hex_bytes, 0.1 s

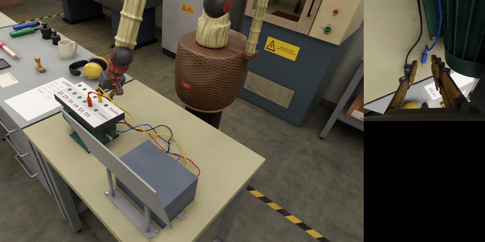R -303 704 920, -41 91 11, -78 -28 -56, 36. Camera 757, 5 65 76, 100 -7 0

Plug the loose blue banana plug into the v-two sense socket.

7FF800800800800800BA9
